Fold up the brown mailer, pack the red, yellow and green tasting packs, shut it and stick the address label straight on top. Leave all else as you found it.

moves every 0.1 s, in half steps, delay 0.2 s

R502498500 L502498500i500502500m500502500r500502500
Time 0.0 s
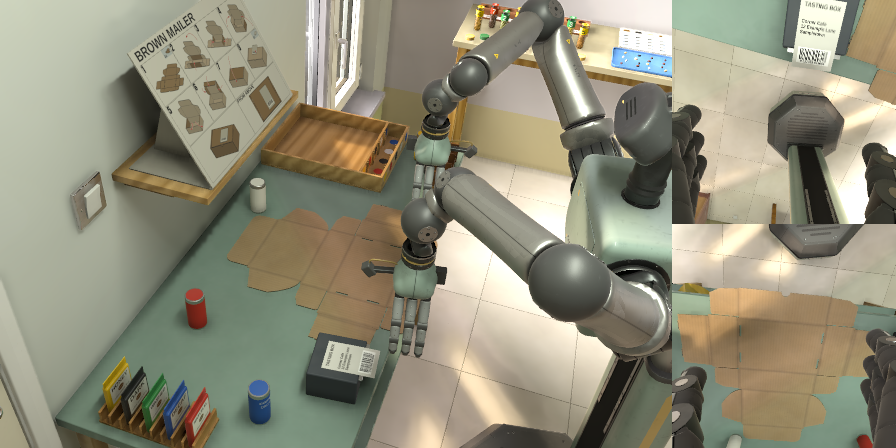C540 R563732567500600500485500401126t500425645i523574647m500574647r477574647e622648614 L546738469501600500515500599126t500576645i523426647m500426647r477426647e583651405

hold
Li500514504m500514504r500514504
Li500514504m500514504r500514504
Li500514503m500514503r500514503
Li500514502m500514502r500514502
Li500514502m500514502r500514502
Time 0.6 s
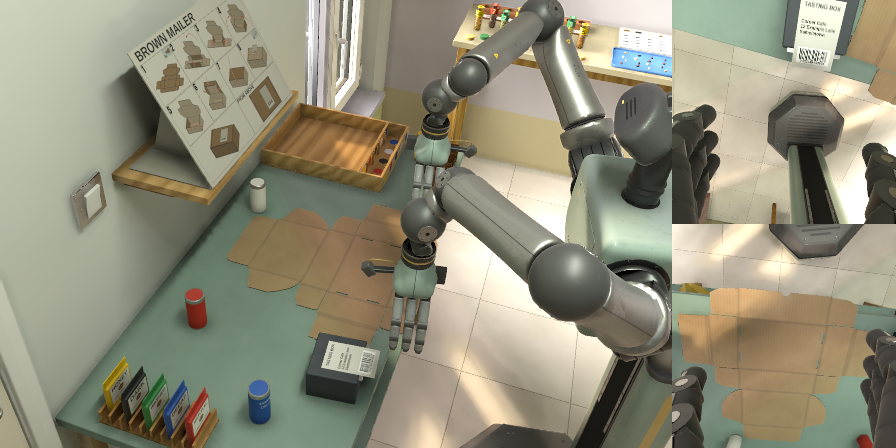C540 R563732567500600500485500401126t500425645i523574647m500574647r477574647e622648614 L546738469501600500515500599120t500576645i523439650m500439650r477439650e583651405

Li500514501m500514501r500514501
Li500514501m500514501r500514501
Li500514500m500514500r500514500
Li500514499m500514499r500514499
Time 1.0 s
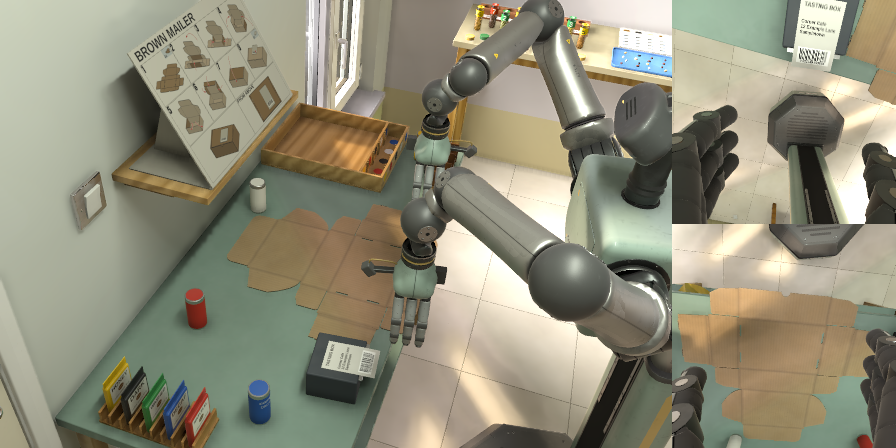C540 R563732567500600500485500401126t500425645i523574647m500574647r477574647e622648614 L546738469501600500515500599103t500576645i523455652m500455652r477455652e583651405

Li500514499m500514499r500514499
Lt500501500i500514498m500514498r500514498
Lt500502499i500513497m500513497r500513497
Li500513497m500513497r500513497
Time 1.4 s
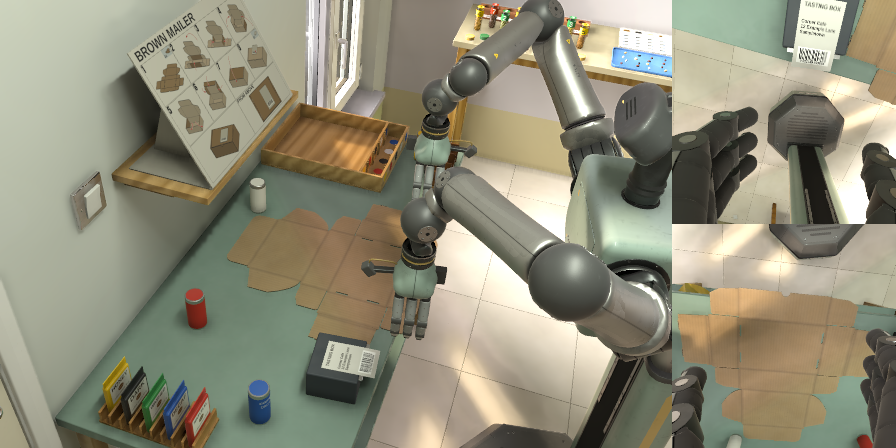C540 R563732567500600500485500401126t500425645i523574647m500574647r477574647e622648614 L546738469501600500515500599087t500576645i523471651m500471651r477471651e583651405

Li500513496m500513496r500513496
L504498498t500501500i500513496m500513496r500513496
Lt500501500i500512495m500512495r500512495
Li500510495m500510495r500510495
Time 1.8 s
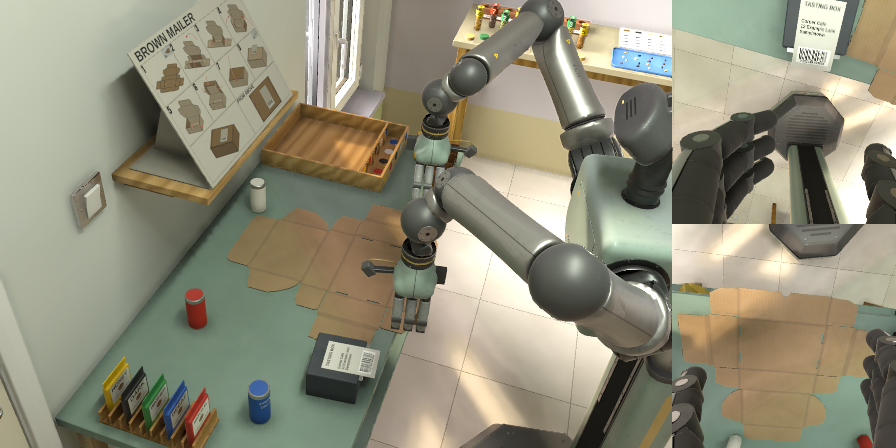C540 R563732567500600500485500401126t500425645i523574647m500574647r477574647e622648614 L546738469501600500515500599073t500578644i523487647m500487647r477487647e583651405

Li500507496m500507496r500507496
Li500505497m500505497r500505497
hold
R502492498e496494498 L504492500e498494502
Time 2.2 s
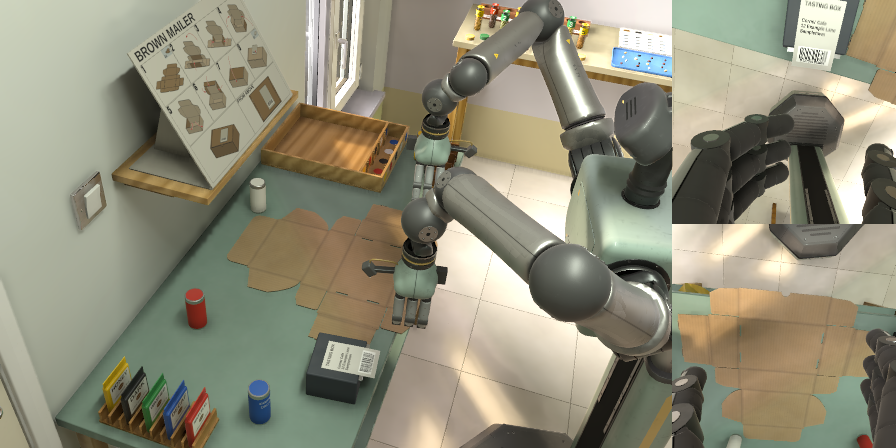C540 R563732567500600500485500401126t500425645i523574647m500574647r477574647e622648614 L547738469501600500515500599062t500579644i523499642m500499642r477499642e584651405

R502482498e496482498 L504480500e498482502
R504470498e496470500 L502468498e498470502
R504460500e496462500 L502460498e498462502
R502450500e498456498 L502450500e500456502
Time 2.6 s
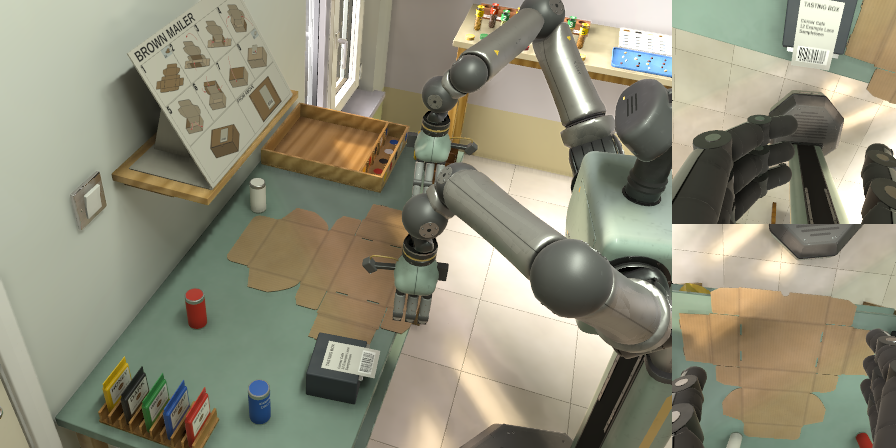C540 R563730567500600500485500401126t500425645i523574647m500574647r477574647e622646613 L547735469501600500515500599060t500579644i523501641m500501641r477501641e584649405

R502446500e500454496 L502446500e502456504
R502450500e498458496 L502452500e500458504
R502458498e496460498 L502460498e498462502
R502460498e496460498 L502460498e498460502
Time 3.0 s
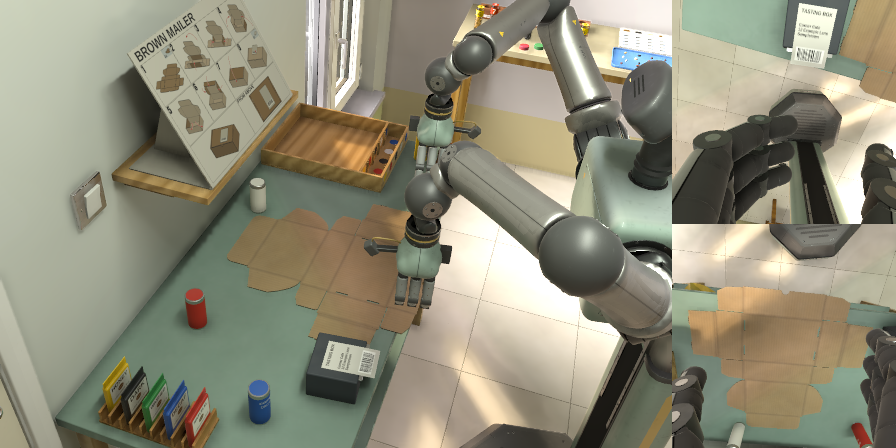C540 R563719567500600500485500401126t500425645i523574647m500574647r477574647e623637613 L547724469501600500515500599060t500579644i523501641m500501641r477501641e584639405

R502462500e496462500 L502462500e496462502
R502460500e496460500 L502460500e496460504
R504458500e496460498 L504458500e498460502
R504456498e498460498 L504456500e498460502
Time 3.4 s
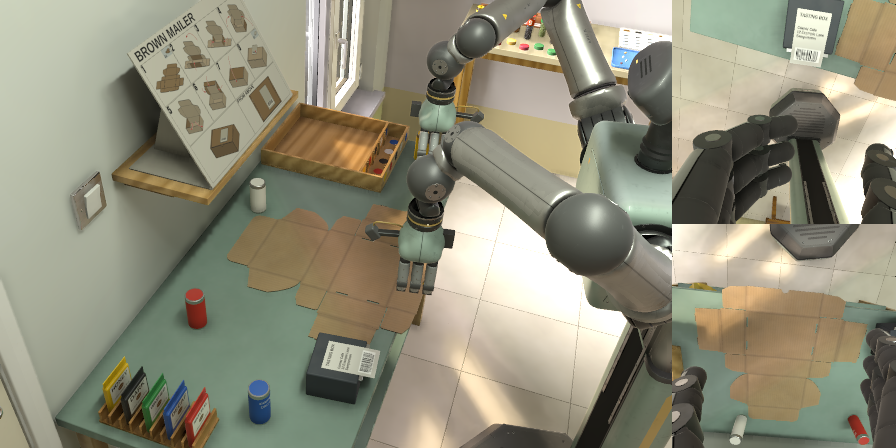C540 R563710567500600500485500401126t500425645i523574647m500574647r477574647e623628613 L547716469501600500515500599060t500579644i523501641m500501641r477501641e584631405

R504460498e496462500 L502462498e498462502
R502460500e496460498 L502460498e498460502
R502460500e496460498 L502460500e498460502
R502460498e496460498 L502460500e496462502
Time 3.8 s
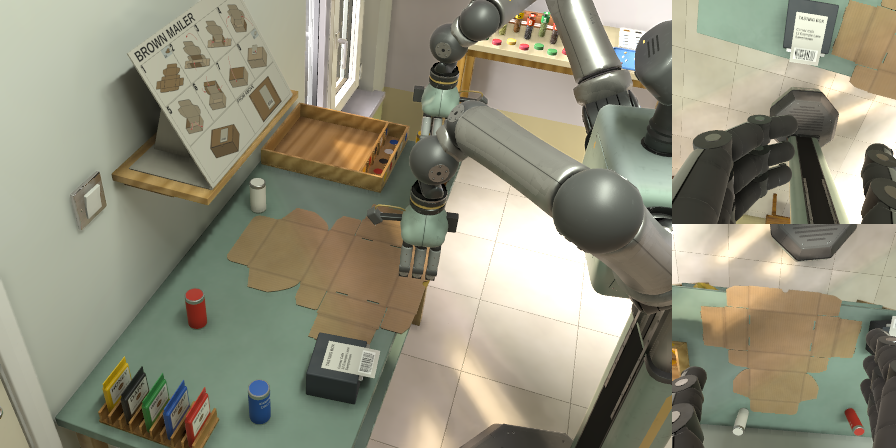C540 R563701567500600500485500401126t500425645i523574647m500574647r477574647e623619613 L547707469501600500515500599060t500579644i523501641m500501641r477501641e584622405

R502458498e496460498 L502458498e496460502
R502458500e496460500 L502458498e498460502
R504462500e496462500 L504462500e496462504
R502468500e494464501 L504468500e494464501
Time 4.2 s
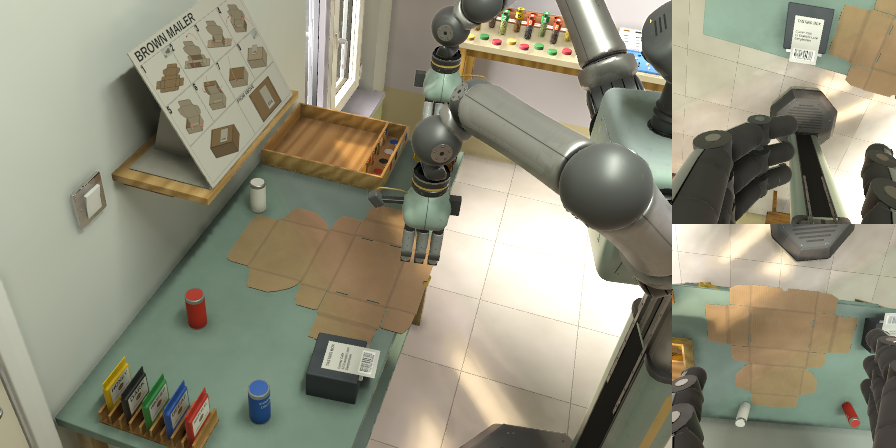C540 R563692567500600500485500401126t500425645i523574647m500574647r477574647e623610613 L547698469501600500515500599060t500579644i523501641m500501641r477501641e584613405

R502480498e492474501 L502480500e494474501
hold
hold
hold
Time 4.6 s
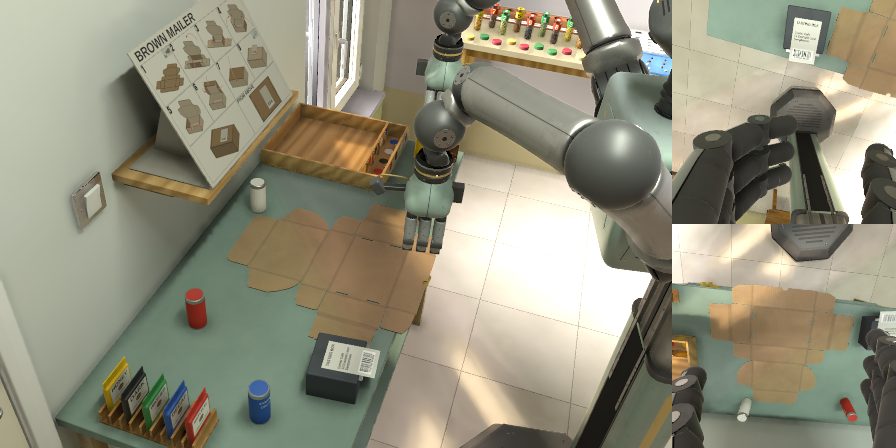C540 R563687567500600500485500401126t500425645i523574647m500574647r477574647e622603614 L547692469501600500515500599060t500579644i523501641m500501641r477501641e584605405

hold
hold
B500499499
B500491495
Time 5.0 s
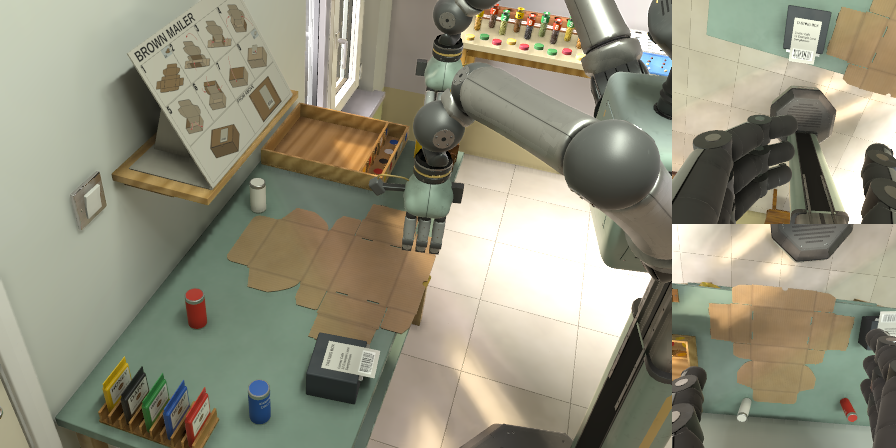C540 R563687567500600500485500401126t500425645i523574647m500574647r477574647e622603614 L547693469501600500515500599060t500579644i523501641m500501641r477501641e584605405

B500479487
B500465478
B500454471
B500446467
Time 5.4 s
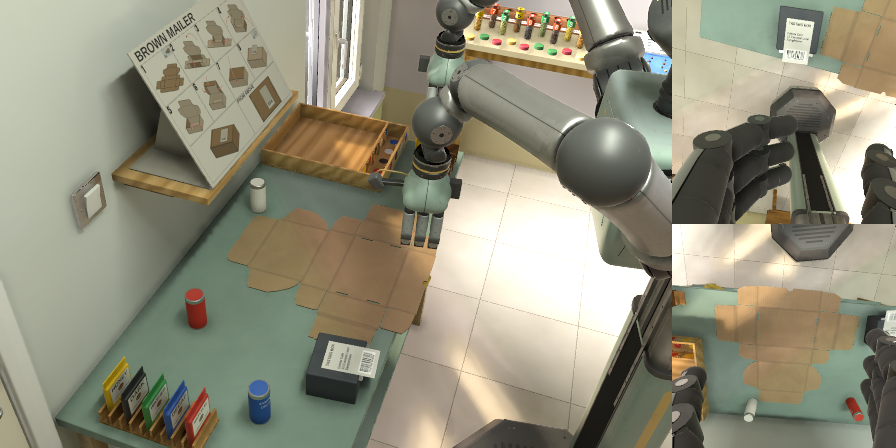C540 R565687573500600501482501402126t500425645i523574647m500574647r477574647e625603618 L546693475501600501518499598060t500579644i523501641m500501641r477501641e583605410

B500444466
B500446466
B500451469
B500459475
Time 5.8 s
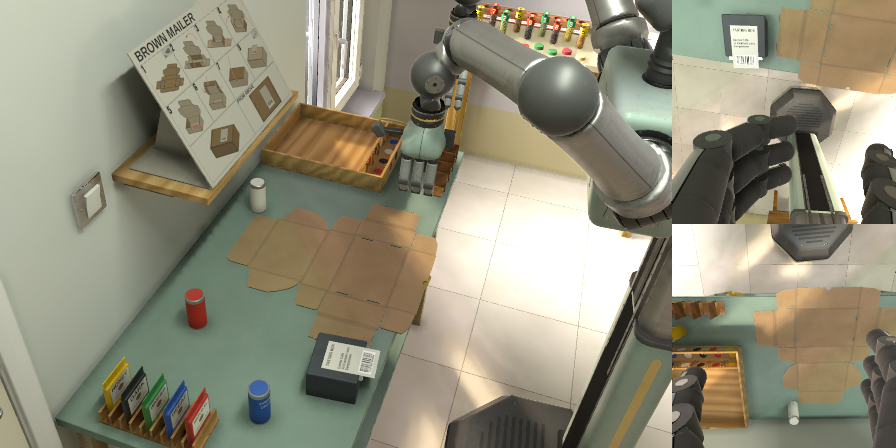C540 R578687610500600499472499404126t500425645i523574647m500574647r477574647e641603644 L549692514501600499528501596060t500579644i523501641m500501641r477501641e578605441

B500472482
B500486490
hold
hold
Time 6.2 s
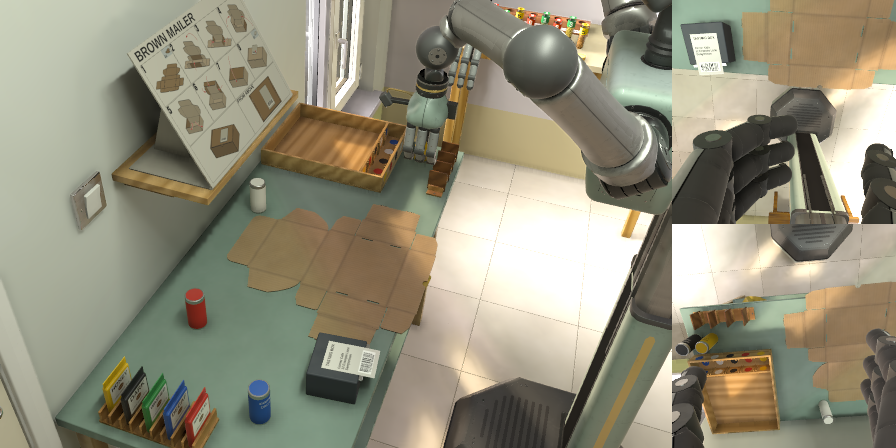C540 R589687631500600499466499406126t500425645i523574647m500574647r477574647e655603663 L554692537500600499534501594060t500579644i523501641m500501641r477501641e577605465

hold
hold
hold
hold
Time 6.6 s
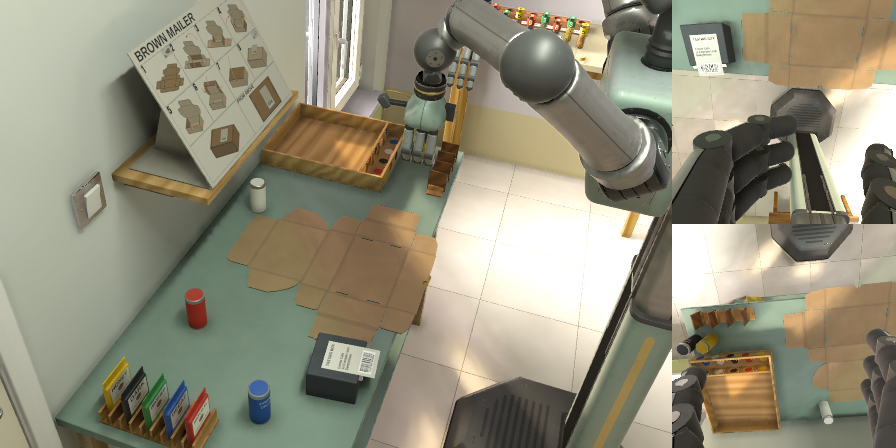C540 R588687628500600500466500406126t500425645i523574647m500574647r477574647e655603663 L552693535501600500534500594060t500579644i523501641m500501641r477501641e577605466

hold
R502498498
hold
hold
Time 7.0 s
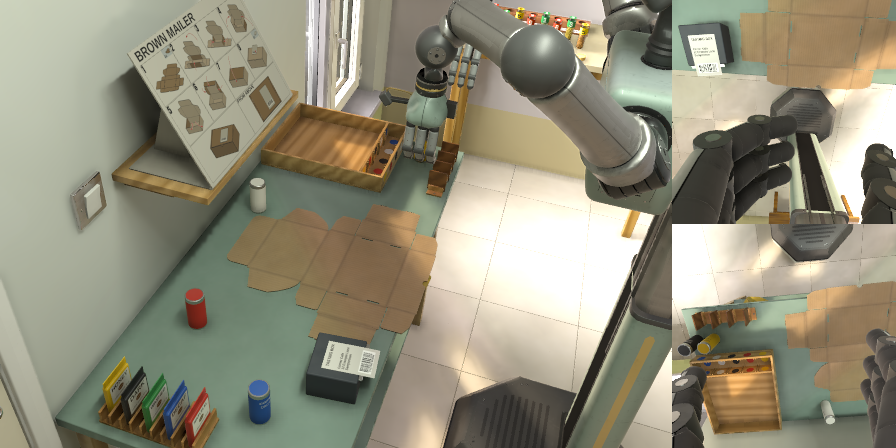C540 R589687630500600500465500406126t500425645i523574647m500574647r477574647e656603664 L553692537501600500534500594060t500579644i523501641m500501641r477501641e577605467

L486510495502484500500
L464528494504458502500
L450540493506442505500
L447542491508440505500
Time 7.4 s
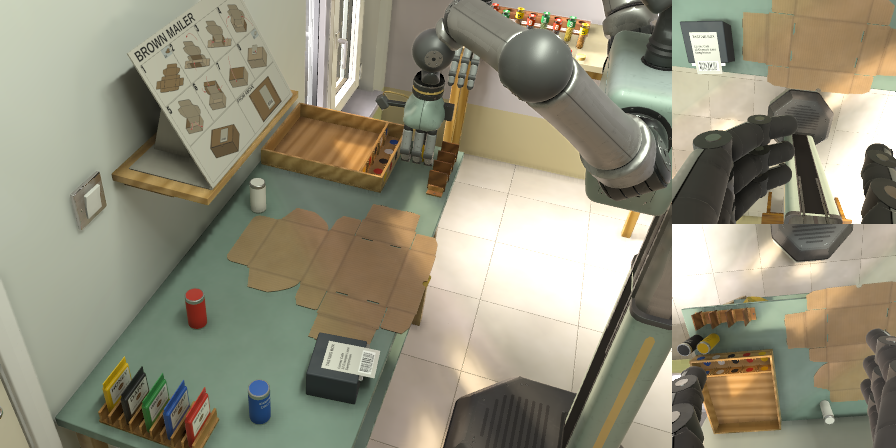C540 R589687630500600500466500406126t500425645i523574647m500574647r477574647e656603664 L551694536500600501525499597060t500579644i523501641m500501641r477501641e576606466

L445540488508440505500
L447540487508440505500e480530496
L447540489508438505500e480530498
L449540491508438505500e478532500
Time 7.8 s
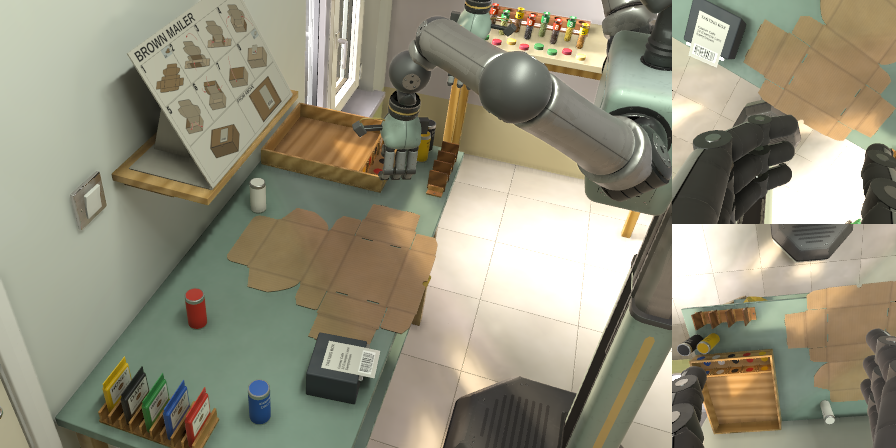C540 R588687630500600500465500406126t500425645i523574647m500574647r477574647e656603664 L538704534496600505480495598060t500579644i523501641m500501641r477501641e571614464

L448540493508438505500e478532504
L447542491508438505500e479532506
R484520494498500502500 L449540491508440503500
R459552486497500506500 L452540493508440503500
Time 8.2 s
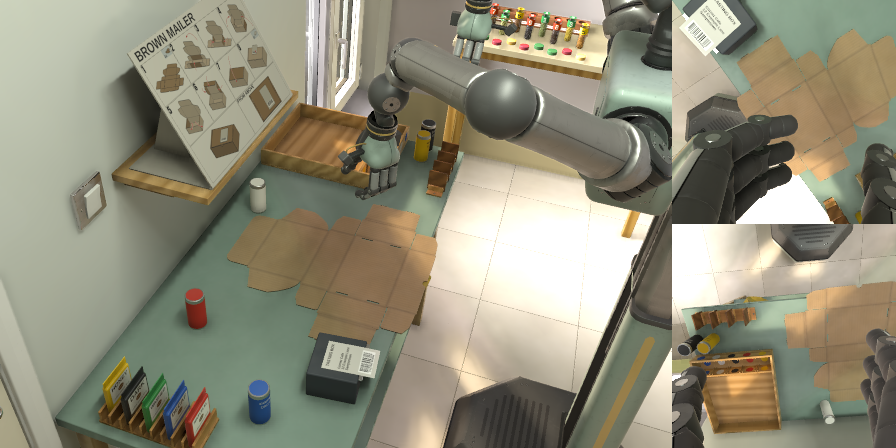C540 R589687630500600500465500406126t500425645i523574647m500574647r477574647e656603664 L526713533491599507438489578060t500579644i523501641m500501641r477501641e566620464

R440574482497498508500 L456542500508440501500
R436578481495498508500 L461544504508440499500
R436578481495498508500e433534491 L469544509508440497500
R438578480495498508500e433538491 L478542514511440495500
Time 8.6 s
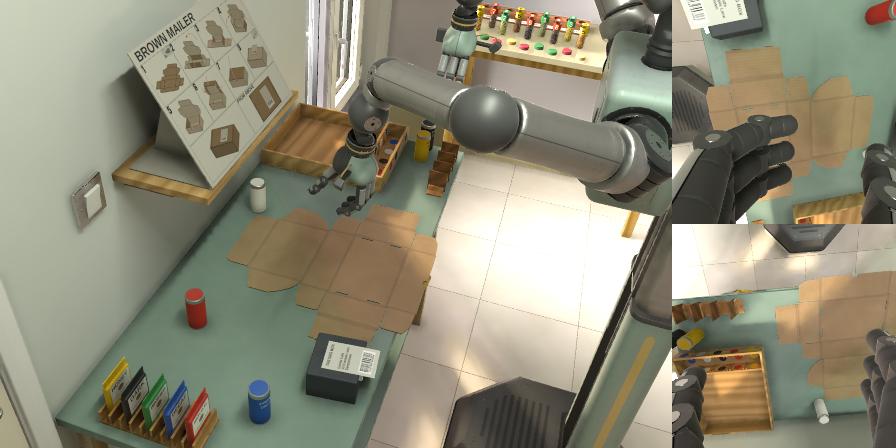C540 R579699627496600498466497406126t500425645i523574647m500574647r477574647e647607664 L515723532487599507410485541060t500579644i523501641m500501641r477501641e562628465

R438576480497500510500e432560501 L486542517513440493500
R438578480497500510500 L492544519513440493500
R438578482495498510500 L494544523513440491500
R436576481495498510500 L494544523513442489500e484538518
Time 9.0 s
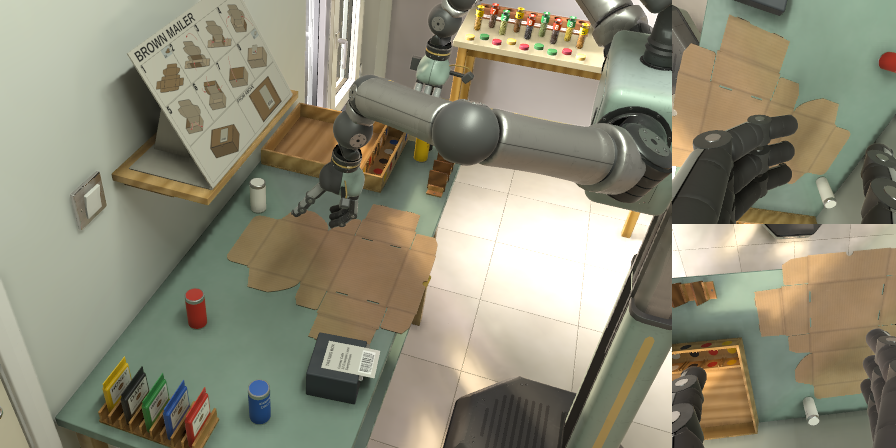C540 R564716623491600495467493406126t500425645i523574647m500574647r477574647e633617663 L510733535488599509401489496060t500579644i523501641m500501641r477501641e558635469

R436578481495498510500 L496544524515442489500e486536517
R438578482495498510500 L496544524515442489500
R438576482497500510500 L498546524513442489500
R436576481497500510500 L497546526513440489500
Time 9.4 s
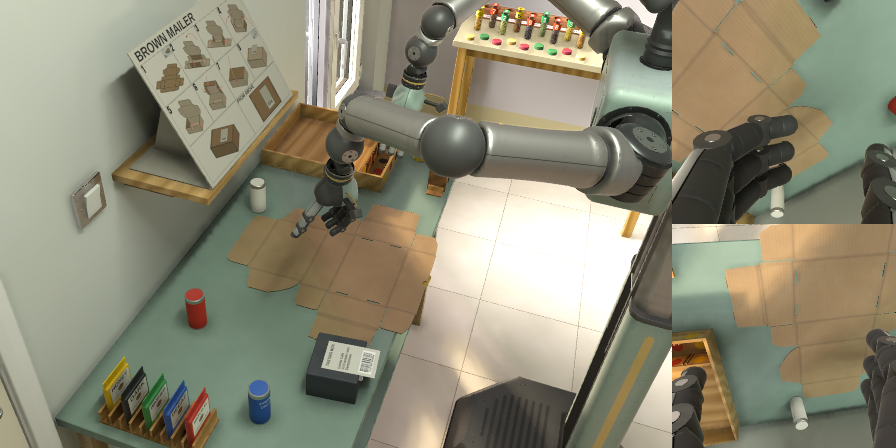C540 R549734619486599492469488406126t500425645i523574647m500574647r477574647e620629660 L509743541491599514412499452060t500579644i523501641m500501641r477501641e554644472

R438578482495498508500e452578473 L495550526515440489500
R441582484495498508500 L495558526515440489500
R451586487497500508500 L494570521513450493500
R465592492499500506500 L494584519509462495500
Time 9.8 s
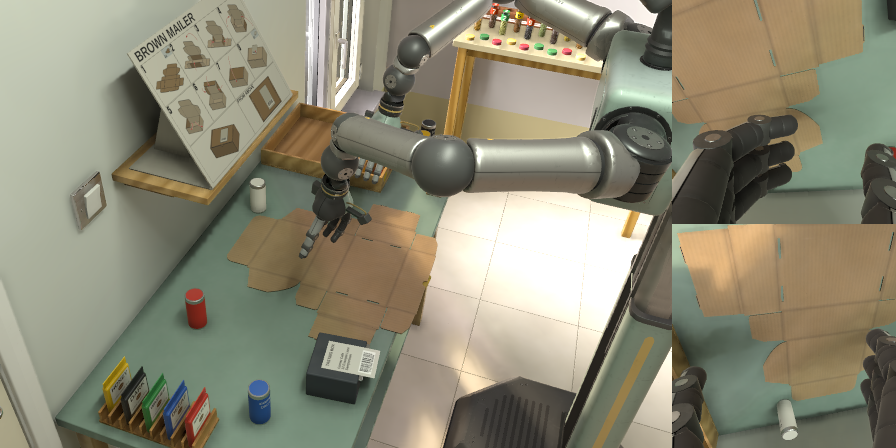C540 R535752615481598489470483406126t500425645i523574647m500574647r477574647e609643655 L507754546492597521443512419060t500579644i523501641m500501641r477501641e552654474

R478596498 L493594511506476497500
R488600503 L493596507e496558536
R494576503 L496572502
R500532502 L500528504
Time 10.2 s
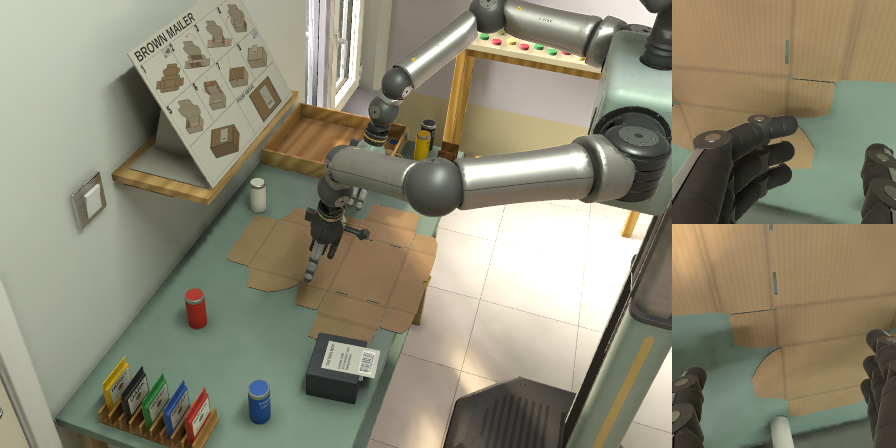C540 R527773614479597488471482406126t500425645i523574647m500574647r477574647e602659648 L505773550490597524465519408060t500579644i523501641m500501641r477501641e551667478

L502502500
hold
hold
R502500500
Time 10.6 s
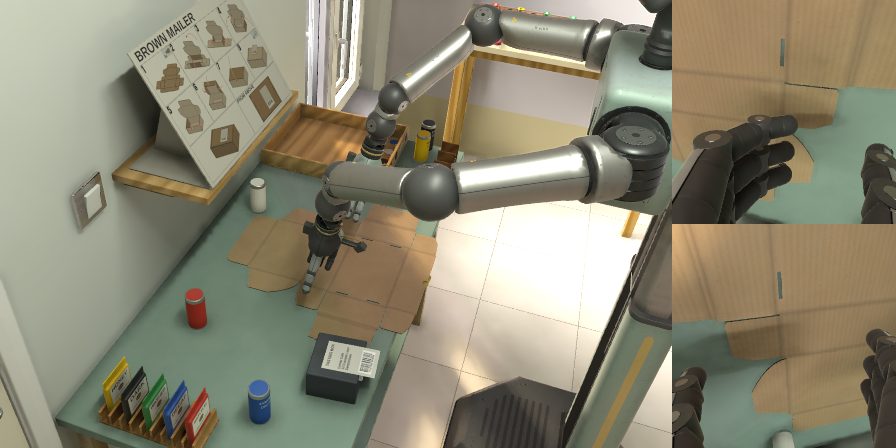C540 R526780614478597488471482406126t500425645i523574647m500574647r477574647e601667646 L504780550490597524465519408060t500579644i523501641m500501641r477501641e551672481

hold
L502498502
hold
L504496502
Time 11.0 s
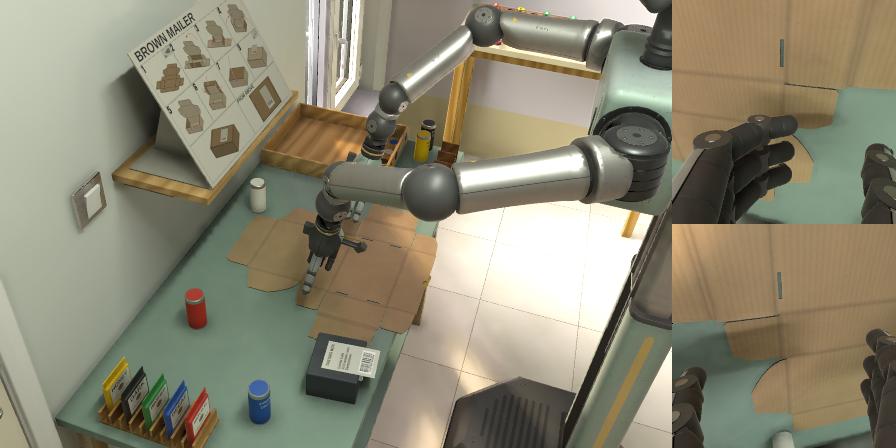C540 R526780614478597488471482406126t500425645i523574647m500574647r477574647e601667646 L504780550490597524465519408060t500579644i523501641m500501641r477501641e551672481

hold
hold
R502534504 L504536500
R499570506e500566480 L506572499
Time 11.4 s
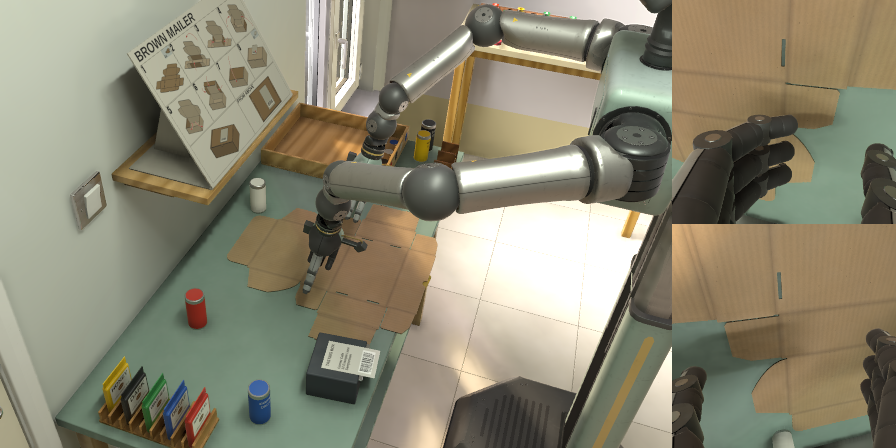C540 R526780614478597488471482406126t500425645i523574647m500574647r477574647e601667646 L505780551490597524465519408060t500579644i523501641m500501641r477501641e551672481

R502574504e500568478 L506578499
R502554504e498546478 L504558500
R504538502500500502500 L506542501
R506530499 L506532499
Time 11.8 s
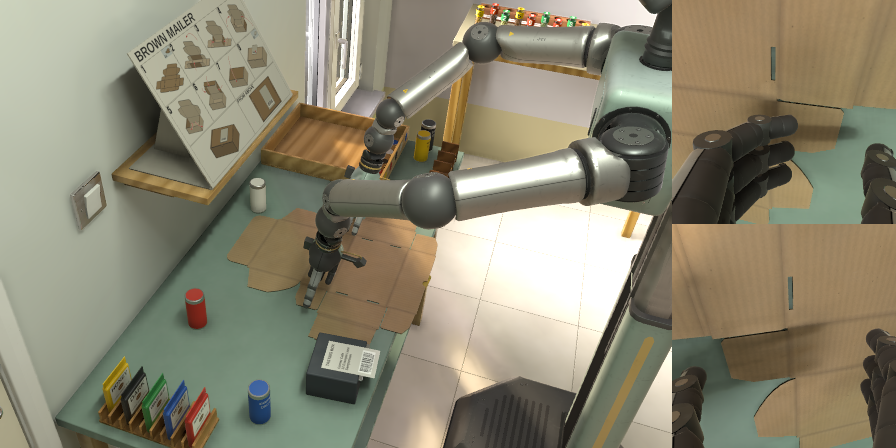C540 R526793615478597488471482406126t500425645i523574647m500574647r477574647e601677643 L505794551490597524465519408060t500579644i523501641m500501641r477501641e552680485

R508522501 L508524501
R512518503 L510518503
R513508507 L514508505
R521504510 L521504508t500502499
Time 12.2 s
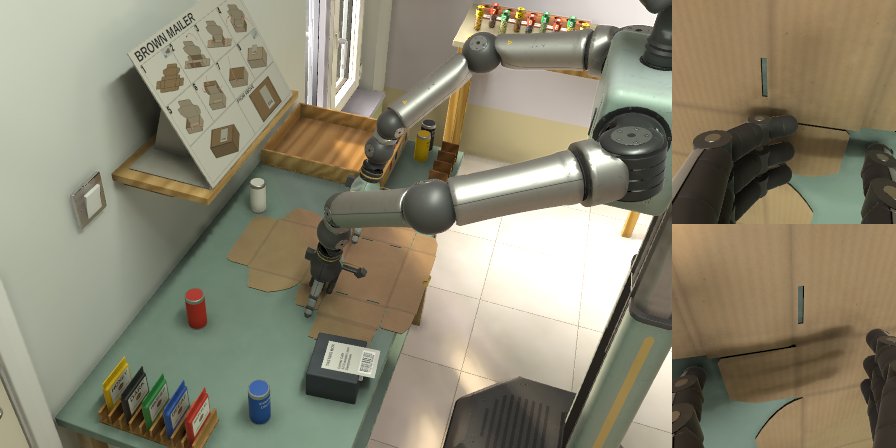C540 R527799615478597488471482406126t500425645i523574647m500574647r477574647e601682641 L506801551490597524465519408060t500579644i523501641m500501641r477501641e553685487

R533504513 L533504511t500503498
R545504515 L543502514t500503498
R551502515 L549502513
R553502513496502500500e531508547 L551500511t500499501e501498494
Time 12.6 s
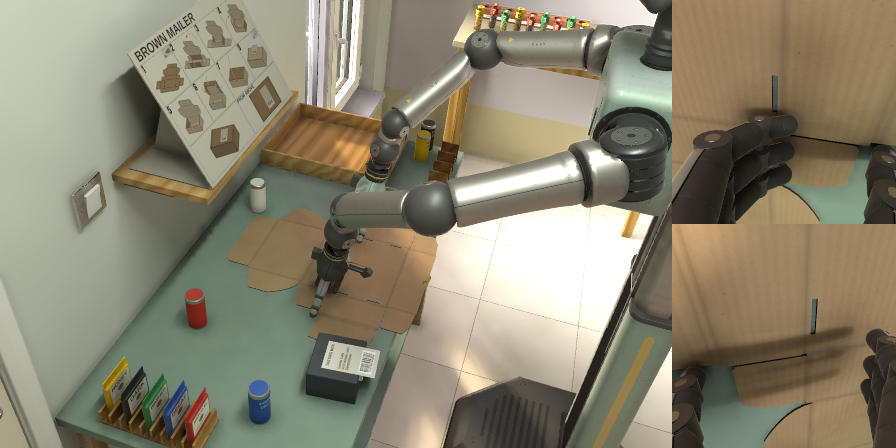C540 R531800617478597489472483406126t500424645i523574647m500574647r477574647e602681644 L511801552489597524465518408065t500583641i523501641m500501641r477501641e553686487

R551502511 L551500511t500495503
R553502511 L551500513t500491505
R553502511 L549500511500502498500t500487507
R553502511 L549502511t500486507
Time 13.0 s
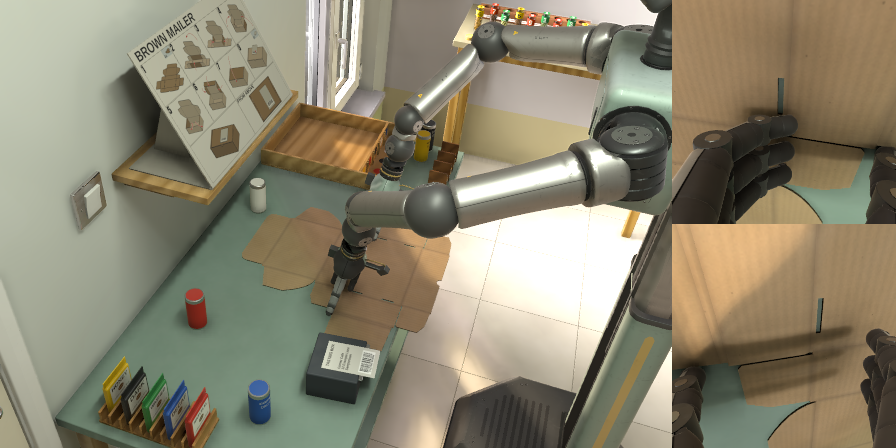C540 R541800620478597489471482406126t500424645i523574647m500574647r477574647e608681654 L521801555489597524465518408066t500584641i523501641m500501641r477501641e553685484

R553502511498502500500 L551502511t500488505
R551502511 L553504511t500495502
R551502511e539514536 L551504511t500497501
R549502509 L549504511
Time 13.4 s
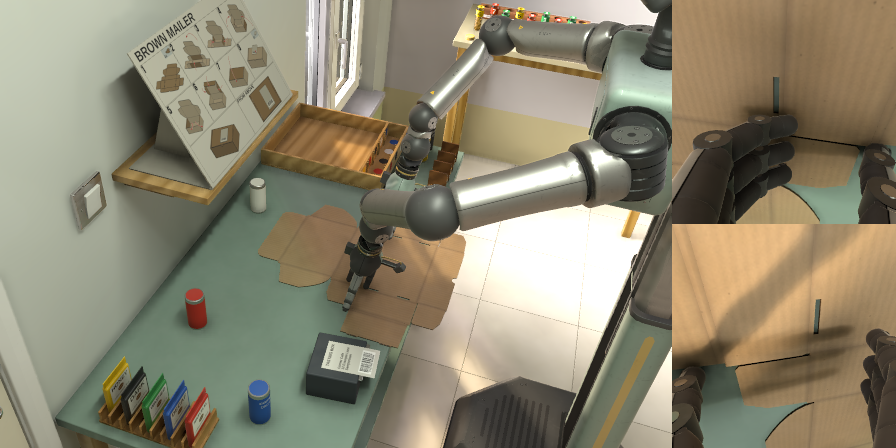C540 R552800622477597489471482406126t500424645i523574647m500574647r477574647e614680661 L530801557489597523464517408058t500577645i523501641m500501641r477501641e553685483

R534502505 L533504507
hold
R504502498498502500500
hold
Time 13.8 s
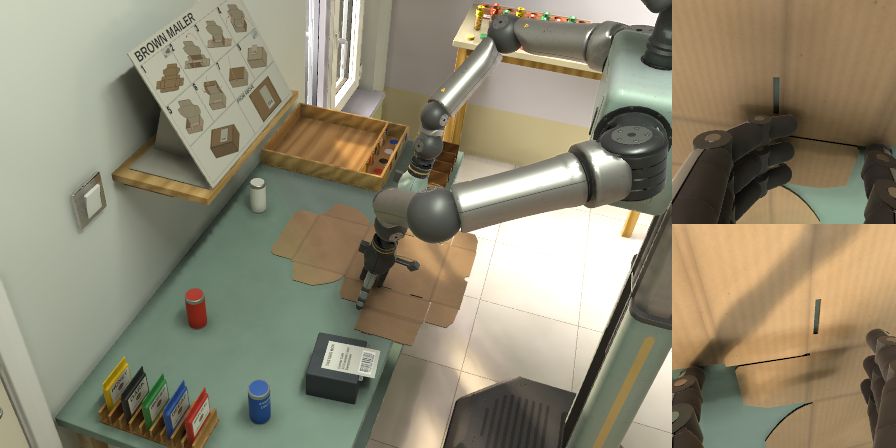C540 R559800624477597489471482406126t500424645i523574647m500574647r477574647e620681667 L538801559489597523463517409060t500578644i523501641m500501641r477501641e554686483

R502498498498498500500t500503500i500499500m500499500r500499500 L508500499502502498500
R490484497500482498500t500506500i500495500m500495500r500495500 L524484498498516504500
R475470493504466498500t500509500i500492500m500492500r500492500 L545470496493530509500e492472501
R465472488506452499500t500510500i500490500m500490500r500490500 L563474494488542515500e491470511
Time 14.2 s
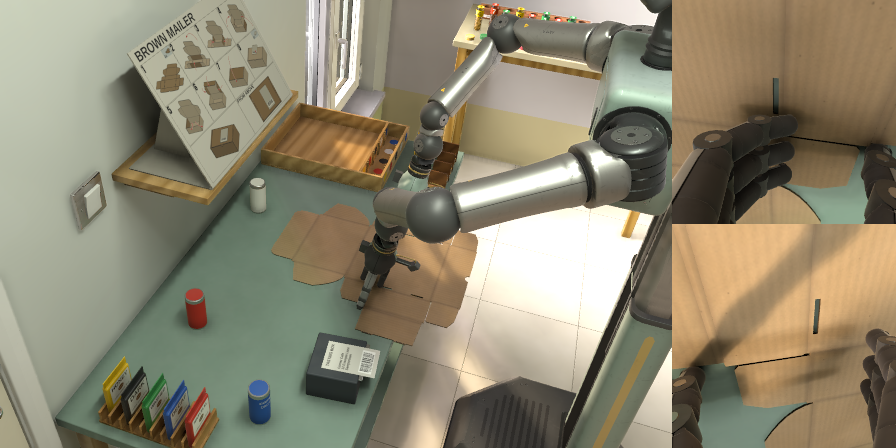C540 R559800624478597489472483405126t500425645i523573647m500573647r477573647e620681667 L539801559490597522461517409059t500577644i523501641m500501641r477501641e554686483

R465490484508444497500t500511500i500490500m500490500r500490500 L577492490484550518500
R461496486510442497500t500509500i500490500m500490500r500490500 L586500489482554520500
R465500486510442497500t500507500i500489500m500489500r500489500e453504443 L584502488482552520500
R465498486510442497500t500506500i500496500m500496500r500496500e458508441 L582502488482552520500
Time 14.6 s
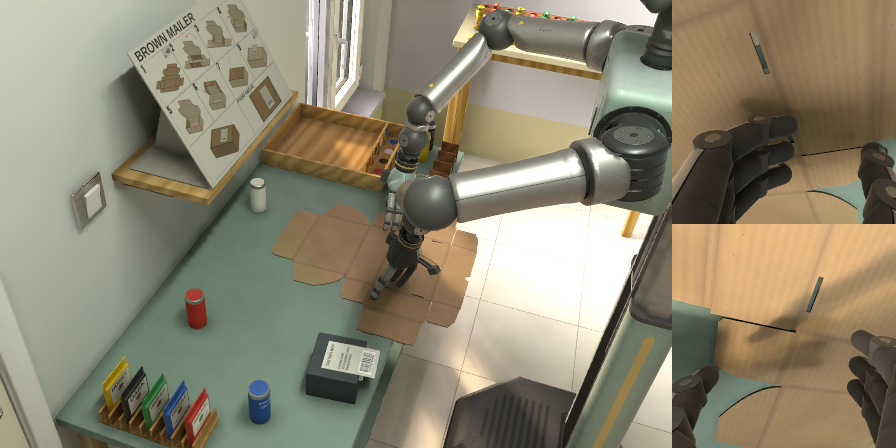C540 R551796621485598487510488401105t500437645i523560647m500560647r477560647e613676661 L553797557484597517432502427057t500575645i523501641m500501641r477501641e552681485

R465500484510442497500t500506500i500496500m500496500r500496500e460510436 L586504489482554522500e503520549
R465498484510442497500t500502500i500501500m500501500r500501500e462514434 L586504489482552520500e509534547
R465500484510442497500t500502501i500496500m500496500r500496500e467520430 L588504489482554520500
R465500484510442497500t500498500i500500499m500500499r500500499e469524425 L584502488482552520500e518542564
